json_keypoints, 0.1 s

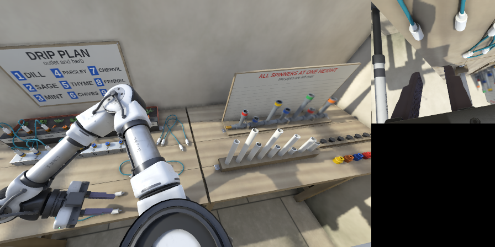R 404 215 73, 0 -82 -57, 100 0 0, 30. Base. Head -9 46. Camera 249 -11 575, 68 -11 -72, -15 -99 0
{"arm": {"points": [403.9, 313.2, 141.9, 379.0, 214.8, 73.0, 429.4, 214.9, 73.0]}, "base": [0.0, 0.0, 0.000], "head": [-0.155, 0.809]}

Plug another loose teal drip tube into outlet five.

{"arm": {"points": [396.9, 317.1, 131.9, 375.3, 217.5, 63.8, 425.7, 219.2, 63.9]}, "base": [0.1, 0.0, 0.000]}
